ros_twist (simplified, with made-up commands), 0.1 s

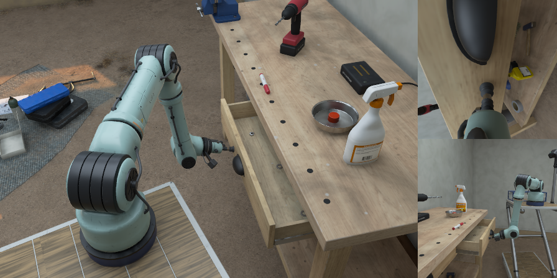R 593 -551 27, -24 -91 -34, -16 38 -91, 40. Camera -330 -39 1027, 68 -30 -67, -45 -89 -5

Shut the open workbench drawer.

twist: {linear: {x: -0.050, y: -0.205, z: -0.002}, angular: {x: 0.00, y: 0.00, z: 0.00}}
gripper: {position: 0.040}
